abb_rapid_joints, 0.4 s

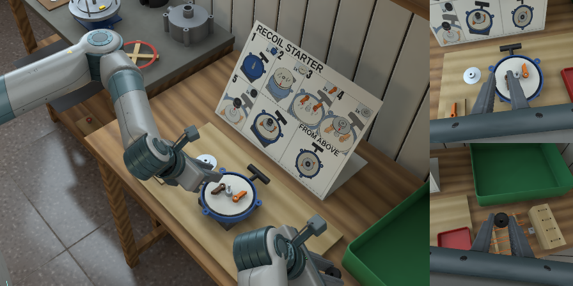R joints 87 59 -79 120 -124 85 70, 676 -344 183, 63 -11 -77, -17 -98 0, 29. L joints 88 16 -89 118 -130 106 108, 618 18 131, 64 12 -76, 19 -98 0, 24. Torso joints 623. Base. Camera 265 -604 1089, 32 56 -76, 87 -50 0
T_ROB_R: MoveAbsJ [87.3,58.7,-78.5,119.6,-124.0,84.7,69.8], vmax, fine, tool0;
T_ROB_R: g_MoveTo 28.9;
T_ROB_L: MoveAbsJ [87.9,15.7,-89.1,118.4,-130.2,106.1,107.6], vmax, fine, tool0;
T_ROB_L: g_MoveTo 23.8;
Set_torso [623.2];
Set_base [0.0,0.0,0.0];

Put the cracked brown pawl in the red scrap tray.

T_ROB_R: MoveAbsJ [86.3,58.6,-77.3,119.6,-124.3,85.2,69.5], vmax, fine, tool0;
T_ROB_R: g_MoveTo 21.1;
T_ROB_L: MoveAbsJ [90.4,12.9,-92.9,117.2,-128.2,104.6,112.1], vmax, fine, tool0;
Set_torso [624.2];
